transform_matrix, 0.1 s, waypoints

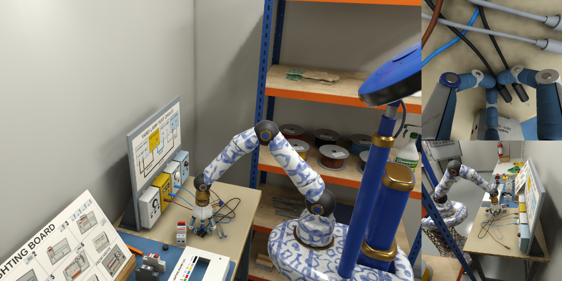R 517 65 -1, 0 0 -100, -30 95 0, 7, tips 0 -2 132, 14 9 132, -13 7 132. Base. Camera 119 1094 1013, 30 -84 -46, -94 -34 1
matrix: -0.953 -0.302 0.004 0.517 -0.302 0.953 -0.001 0.065 -0.003 -0.002 -1.000 -0.001; gripper: 0.007; thumb: 0.000 -0.002 0.132; index: 0.014 0.009 0.132; middle: -0.013 0.007 0.132
base: 0.000 0.000 0.000

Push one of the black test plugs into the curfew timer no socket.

matrix: -0.953 -0.302 0.004 0.517 -0.302 0.953 -0.002 0.065 -0.003 -0.003 -1.000 -0.003; gripper: 0.000; thumb: 0.000 0.007 0.123; index: -0.001 -0.001 0.121; middle: 0.003 -0.002 0.120
